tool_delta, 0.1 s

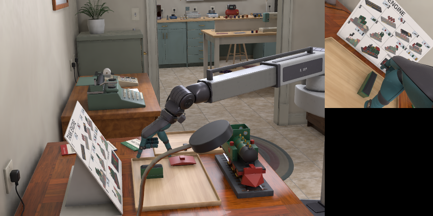R -50 568 1445, 1 100 0, -100 1 -10, 62, tips 15 -8 122, 15 101 119, 7 36 87, -9 32 78, -18 32 70. Base. Camera 659, -1 26 96, 100 3 0

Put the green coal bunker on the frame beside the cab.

R501510513499500500501t500500500i500500500m500500500r500500499l501500500 B500500500
